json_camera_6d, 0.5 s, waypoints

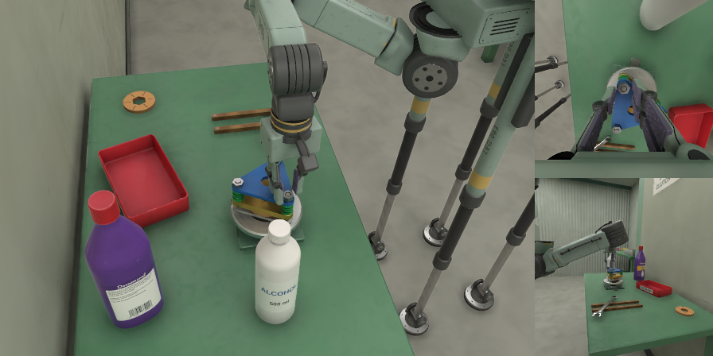R 34 15 906, -2 68 73, -94 23 -24, 26. Base. Camera 816, 2 -68 -73
{"arm": {"position": [0.034, 0.015, 0.906], "rotation": [0.333, 0.695, -0.638, -0.943, 0.233, -0.238], "gripper": 0.026}, "base": [0.000, 0.000, 0.000]}

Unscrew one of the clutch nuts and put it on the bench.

{"arm": {"position": [0.039, 0.016, 0.905], "rotation": [-0.680, 0.528, -0.508, -0.733, -0.506, 0.455], "gripper": 0.026}, "base": [0.000, 0.000, 0.000]}
